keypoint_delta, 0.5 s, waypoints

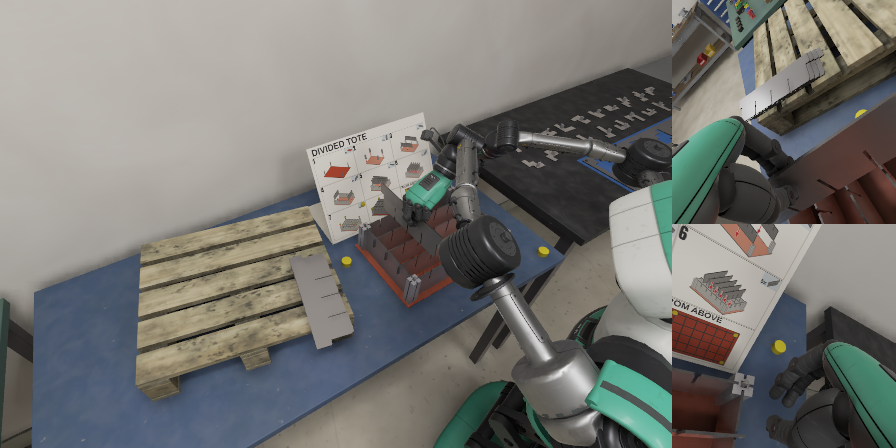R 399 710 880, 2 100 -6, -19 7 98, 14, tips 15 33 124, 24 61 126, 6 61 125, -10 40 66, -21 39 60. L 193 647 635, 3 100 -6, 85 1 52, 0, tips 14 -40 124, 24 -53 125, 7 -53 125, -10 -43 56, -22 -41 51. Base. Camera 858, 0 72 69, 100 1 0

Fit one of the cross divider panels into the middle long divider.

R500500500499500505501499496t500499500i500500500m500500500r500500500l500500500 L512539503478501493478498492t500484494i498508497m499508496r500501500l501501502 B500500500
